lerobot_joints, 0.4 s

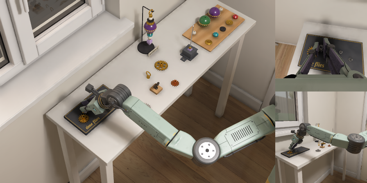R joints -87 79 71 74 110 62 -5, 759 548 60, 62 25 -74, 37 -93 0, 12. Torso joints 600. Camera -230 1038 1541, 49 -37 -79, -59 -80 1
{"j1.pos": -86.6, "j2.pos": 79.2, "j3.pos": 71.4, "j4.pos": 73.7, "j5.pos": 109.9, "j6.pos": 62.4, "j7.pos": -5.4, "grip.pos": 10, "t1.pos": 600.2}

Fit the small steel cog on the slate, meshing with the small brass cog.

{"j1.pos": -86.7, "j2.pos": 78.3, "j3.pos": 71.9, "j4.pos": 73.8, "j5.pos": 110.5, "j6.pos": 61.7, "j7.pos": -5.3, "grip.pos": 0, "t1.pos": 600.2}
